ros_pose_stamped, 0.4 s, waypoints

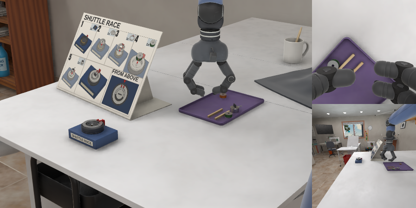R 778 -537 93, 0 0 -100, 78 63 0, 23, tips 0 -23 158, 15 23 160, -15 22 160. Base. Camera -76 735 685, 60 -71 -38, -77 -64 -1
pose: {position: {x: 0.7782, y: -0.5373, z: 0.0926}, orientation: {x: -0.431, y: -0.902, z: -0.001, w: 0.002}}
gripper: {position: 0.0230}
thumb: {thumb_x: 0.0000, thumb_y: -0.0230, thumb_z: 0.1583}
index: {index_x: 0.0152, index_y: 0.0225, index_z: 0.1597}
middle: {middle_x: -0.0152, middle_y: 0.0224, middle_z: 0.1596}
base: {forward: 0.0000, left: 0.0000, turn_left: 0.000}

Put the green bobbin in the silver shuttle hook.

pose: {position: {x: 0.7438, y: -0.5962, z: 0.0636}, orientation: {x: -0.437, y: -0.900, z: 0.000, w: 0.001}}
gripper: {position: 0.0233}
thumb: {thumb_x: 0.0000, thumb_y: -0.0229, thumb_z: 0.1583}
index: {index_x: 0.0152, index_y: 0.0220, index_z: 0.1592}
middle: {middle_x: -0.0152, middle_y: 0.0219, middle_z: 0.1592}
